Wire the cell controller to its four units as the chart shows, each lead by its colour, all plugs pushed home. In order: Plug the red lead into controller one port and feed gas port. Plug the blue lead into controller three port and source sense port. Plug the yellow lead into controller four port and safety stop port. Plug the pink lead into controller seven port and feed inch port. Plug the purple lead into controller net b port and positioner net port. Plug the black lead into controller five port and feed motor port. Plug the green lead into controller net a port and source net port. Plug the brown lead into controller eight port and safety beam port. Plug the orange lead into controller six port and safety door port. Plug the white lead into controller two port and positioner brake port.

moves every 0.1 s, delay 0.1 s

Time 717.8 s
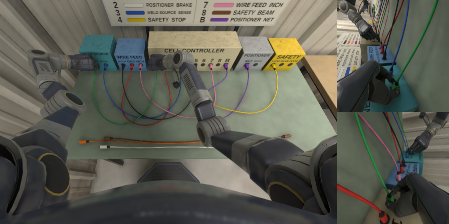C563 R484642393497572570400502494002t518535624i517559626m507545562r490543556l478542551e538616292 L400642393504572569400501506001t518464624i517440626m507455563r490457556l478459551e418598305 E500563

R501500499t500499500i499501500 L502499500t500501500i499499500
R502498498t500497500i499502500 L502498499t500502500i499497500
R502487490t500497500i500503500 L502487490t500503499i499497499
R502476479500502500500t499494500i500504499m500500502r500499502l500499501 L501475479500498500500t499506500i499493499m500500502r500501502l500501502
R503473469500505500500t498496500i499504499m500498507r500497503l501497503 L501471470499492499500t498506500i499495499m500503504r500502504l500501504e520523488
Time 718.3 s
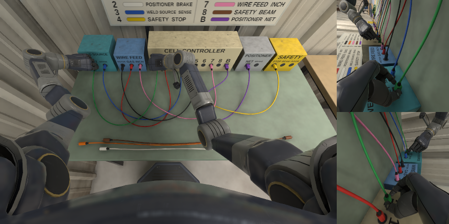C563 R485638388497572570400501495008t518532624i517564626m507545563r490543556l478542551e539617287 L400638388504573569400501505007t518469624i516437626m507455563r490457556l478459551e420601301 E500563

R507476465500509499500t498497500i499502500m500498507r500498506l500498505 L501474465499486498500t498503501i499498500m500500505r500501503l500501503e524526485
R519484466500514499500t498499500m500499507r500499504l500499503 L497484466499483499500m500500506r500501506l501501505
R530492468500516500500m500500502r500500503l500500502 L494492469499482499500t499499500i500501500m500500503
R538498469500517501500m500500502r500500502l501500502 L493497471500482499500m499502504r500501505l501501504
R541500470500518501500m499500502r500500502 L492499471500481500500m499501504r500500502l500500502
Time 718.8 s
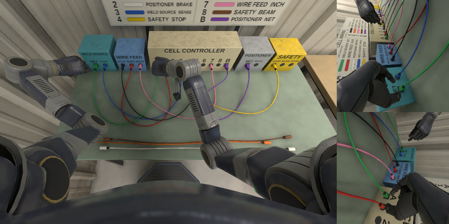C563 R495629371513571569401502517012t515528624i516566626m507543571r490540562l478539556e541625274 L397629371486574566403503477012t516473624i515434626m507457570r490459564l479461558e432615292 E500563

R543500470501518500500r500500502 L491500471500481500500m500500502r500500502
R545501470501518500500m500500502r500500502l500500502 L491500472500482500500m500499502
R545502471501518500500m500500502r500500502 L490500473500482501500
R545502472501518500500l500500502 L490501473499482501500m500499502
R546502472501518500500 L491502473499482500500
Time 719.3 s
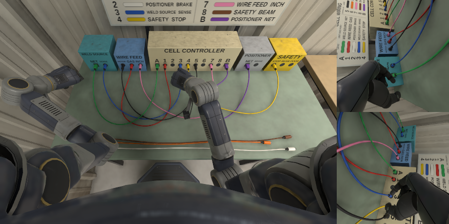C563 R519629354534571562413499549012t515528624i516566626m506543574r490540565l479539559e549631253 L391629356463573557417502444012t515472624i515434626m506457573r490460566l478461559e440624278 E500563

R545503471501518499500 L491502472500482500500
R544503469501518499500 L491502470500481501500
R543503468501518500500 L492503469500481501500
R542504467500518500500 L492504467500482501500
R540505466500518499500 L492504465500482501500
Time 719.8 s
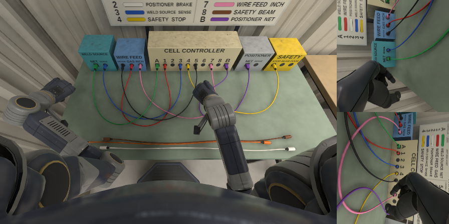C563 R544631337553570548434498575012t515528624i516566626m506543574r490540566l479539559e557629231 L385631339445573540442501418012t515472624i515434626m506456574r490460566l478461559e446630262 E500563

R538506464500518499500 L493505463500482501500
R535507462500518500500e512481461 L495507460500482501500
R532508459499518500500 L496508456500482501500
R530509458499517500500 L498509454500482502500
R528509458499517500500 L498509454500483502500
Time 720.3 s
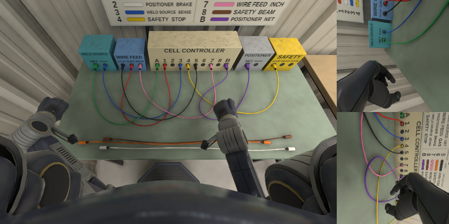C563 R564635316566570527463498593012t515528624i516566626m506543574r490540566l479539559e563619209 L381634316434572519474501404012t515472624i515434626m506456574r490460566l478461559e451630236 E500563

R525508460499516500500 L498509456500484501500
R521507467499513500500 L498508463500487501500
R516506475499510500500 L498506472499490501500
R509504487499506500500 L499504485499494500500
L500501496500498500500
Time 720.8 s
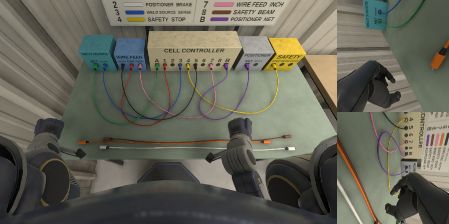C563 R576638297570571510487499599012t515528624i516566626m506543574r490540566l479539559e561604192 L379639296430571501498500400012t515472624i515434626m506456574r490460566l478461559e459621213 E500563

hold
R500500500
hold
hold
L500501500
L499501500
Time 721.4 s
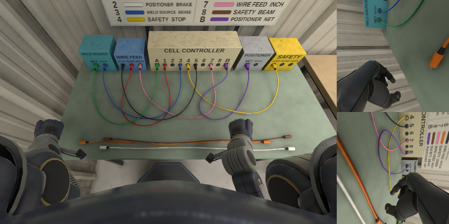C563 R576639297570571509488500599012t515528624i516566626m506543574r490540566l479539559e561604191 L380639296429571501499500400012t515472624i515434626m506456574r490460566l478461559e460620212 E500563

hold
hold
hold
B500497500
B500487500
B500474500
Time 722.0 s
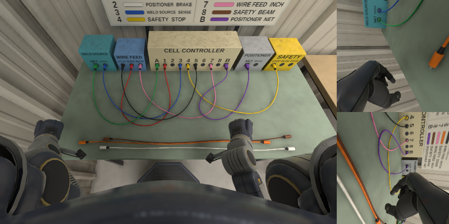C563 R576638297570571509488500599012t515528624i516566626m506543574r490540566l479539559e561604191 L379639296430571501499500400012t515472624i515434626m506456574r490460566l478461559e460620212 E500563

B500461500
B500451500
B499444500
B499441500
B500442500
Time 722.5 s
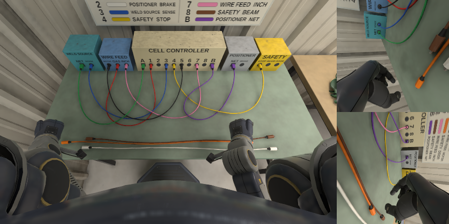C563 R577639297570571509488500599012t515528624i516566626m506543574r490540566l479539559e561604191 L380639296429571501499500400012t515472624i515434626m506456574r490460566l478461559e460620212 E500563

B500447500
B500454500
B500463500
B500475500
B500489500
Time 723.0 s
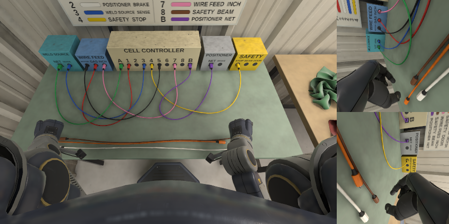C563 R576639297570571509488500599012t515528624i516566626m506543574r490540566l479539559e559604191 L379638296429571501499500400012t515472624i515434626m506456574r490460566l478461559e459620212 E500563

hold
hold
hold
hold
hold
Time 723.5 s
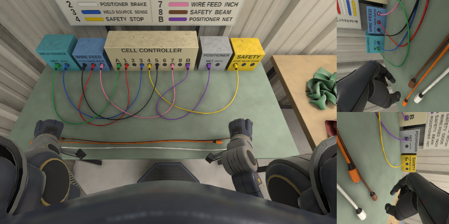C563 R576638297570571509488500599012t515528624i516566626m506543574r490540566l479539559e562604191 L380639296430571501499500400012t515472624i515434626m506456574r490460566l478461559e461620212 E500563

hold
hold
hold
R499508500 L487509505
R500517501 L477518510
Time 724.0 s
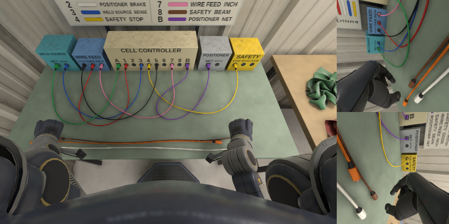C563 R576639297570571509488500599012t515528624i516566626m506543574r490540566l479539559e561604191 L379639296429571501499500400012t515472624i515434626m506456574r490460566l478461559e460620212 E500563

R500520502500499500500 L475522511
R500518501 L479522509
R500514500 L489521505500501500500
R501510499 L498518499
R501508500 L506510491
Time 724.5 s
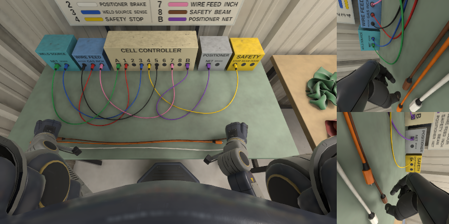C563 R576648297570571509487500599012t515528624i516566626m506543574r490540566l479539559e560604191 L369650301430571501498500400012t515472624i515434626m506456574r490460566l478461559e456625221 E500563

R500507499 L512503487
R500505500 L520501490
R500504500 L526501495
R500505500 L522502499i500502499
R500506500 L513503500
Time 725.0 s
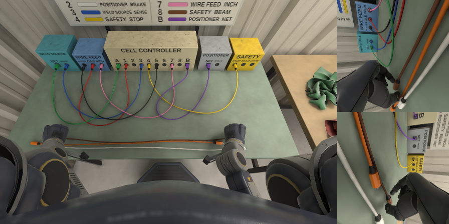C563 R576651298570571509487500599012t515528624i516566626m506543574r490540566l479539559e560604191 L376653297429571502498500400012t515472624i515433626m506456574r490460566l478461559e460620212 E500563

L506503500
Ri499500500
hold
Rt500504500i500495500 Lt502497500i500503500
Rt501505500i501494500 Lt501496500
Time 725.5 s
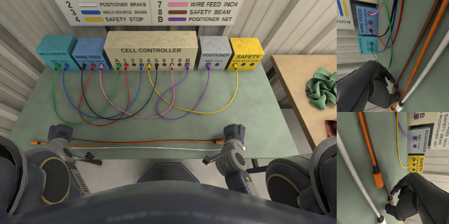C563 R576653298570571510487499599012t514528624i515566626m506543574r490540566l479539559e559605191 L379653297429570502498501400012t514472624i515434625m506456574r490460566l478461559e462619211 E500563

Ri501493500 Lt501495500
Rt500504500i501492499 Lt501496500i500504500
Rt500504500i501492499 Lt501496500i501505500
Rt500504500i501492499 Lt501496500
Rt500502499i501494498 Lt501496500i501506500
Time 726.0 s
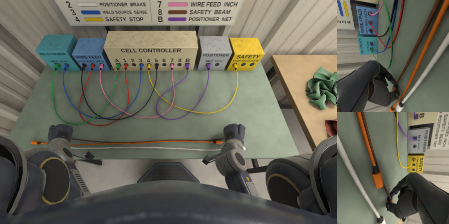C563 R576652298570571510487499599004t515533624i515561626m506543574r490540566l479539559e559605191 L379653297429570502498501400006t514467624i515436626m506456574r490460566l478461559e462619211 E500563

Rt501507497i502489496m500500498r500500498l500500498 Lt501496500i501507500
Rt502513495i503485494m500500497r500500497 Lt501498500i501508499
Rm500500497l501500497 Lt501497499i501507498
Rm500500497r500500497 Lt501491497i502512496m500500497r500500498l501500498
Ri502486495m500500497r500500497l501501498 Lt502486495i503516494r500500497
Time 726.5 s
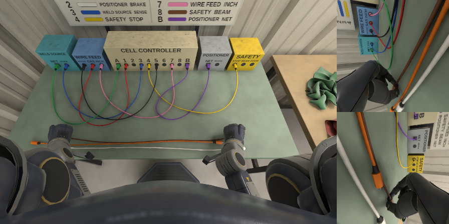C563 R576652298570570510487499599002t515534624i516558626m506543572r490540563l479539557e559605191 L380653297429570502498501400003t515465625i515438627m506456574r490460566l478461559e461619211 E500563

Rm500500497l500500498 Lm500500497l501500497
Rm500500497r500500497l500500498 Lt501486495i503517494m500500497r500500497
Lt501487496m500500497r500500497l501500498
Rm500500497r500501497l500501498 Lm500500497l500500498
Lm500500497r500500497l500500498
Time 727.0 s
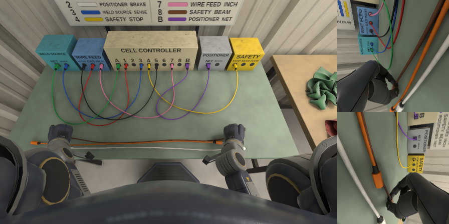C563 R576652298570570510487499599002t515534624i516558626m506544567r491540559l479540554e559605191 L380653297429570502498501400001t515463624i515439626m507456569r490460561l479461556e461619211 E500563

R500500499m500500497l500501498 L501501498
R498487499m500500497r499501499 L502488498m500500497r500499497l500499498
R495472501 L504473502500500500500
R492463510499498499500t501509498i502490497m500501498r499501499l500501499 L506463511501501500500t501491497i502512496m500500497r500499498l500499498
R492463519498497499500t500505499i501494498m500501500r500502499 L508461520501503500500t501494498i501508498m500499498r500499499l500499499
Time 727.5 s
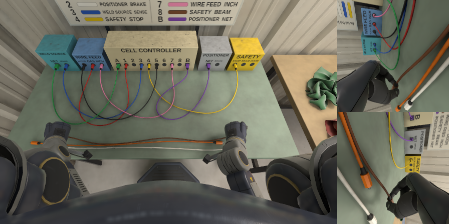C563 R575644298570570510486500599002t515534624i516558626m506544563r490541557l478541552e560604191 L381645298429571502498501400001t515464624i516439626m507456565r490459558l479460553e462619211 E500563

R496468527497494499500r500501500l500500501 L517466528500506501500r500498499
R500474531497490498500m500500502r500500501 L528474532499509501500m500500501r500499500
R504480530497487498500t501507498i501493498 L537480530499512501500l500500501
R507484527498486498500t501509498i501492498 L543484527499514502500
R509487524499486498500t501510497i501490497m500500499r500501499l501500499 L545488525499515502500
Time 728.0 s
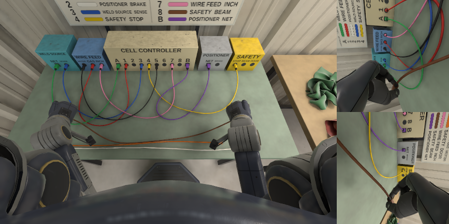C563 R574629314570569518469506595004t515533624i516559626m506545564r490542557l478541552e559620208 L395630313429569514481500402002t515465624i516439626m507456565r490458557l478459552e455625219 E500563

R510489523499486498500t501511497i502488496 L546490524499515502500
R510490523499485498500t501512496i502487495l500501499 L547490523499515502500
R510490523499485498500t501513496i502486495 L547491523499515502500
R511491523500485498500 L547492523499515502500
R511492523500485499500 L548492522499516502500
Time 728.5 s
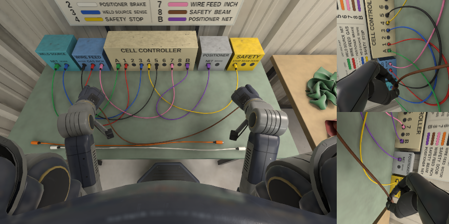C563 R580623328565567536445509583003t515534624i516558626m506545563r490543556l478542551e554628226 L421624328433567532454496411002t515465624i516439626m507456565r490458557l478459553e448627224 E500563

R512493522499485499500r500500499 L548493522499516501500
R511493522499485498500 L547494522500516501500t501492498r500500501
R512495522500486498500 L547496522499516502500m500500501
R512497521500487499500t501509497i501491497m500501499 L548497521499516502500
R512499521499487499500t501508498i501492498 L548499521499516501500
